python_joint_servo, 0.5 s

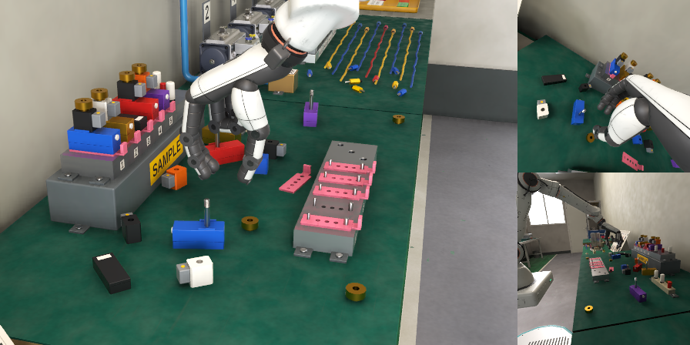R joints -34 18 97 -50 51 52, 639 294 110, -1 -1 -100, 99 -16 -1, 39, tips 21 36 176, 33 96 178, 9 96 178, -14 57 94, -30 56 84. Torso joints 396. Base. Camera 350 1157 517, 24 -88 -41, -96 -27 2
arm.servo_j([-0.587, 0.315, 1.689, -0.878, 0.883, 0.905])
arm.gripper.move(0.039)
arm.move_thumb(0.021, 0.036, 0.176)
arm.move_index(0.033, 0.096, 0.178)
arm.move_middle(0.009, 0.096, 0.178)
arm.move_ring(-0.014, 0.057, 0.094)
arm.move_little(-0.030, 0.056, 0.084)
torso.move(0.396)
base.move(0.000, 0.000, 0.000)

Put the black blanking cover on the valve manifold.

arm.servo_j([-0.542, 0.479, 1.428, -0.402, 0.710, 0.164])
arm.gripper.move(0.038)
arm.move_thumb(0.021, 0.037, 0.177)
arm.move_index(0.034, 0.096, 0.178)
arm.move_ring(-0.015, 0.057, 0.094)
arm.move_little(-0.030, 0.056, 0.085)
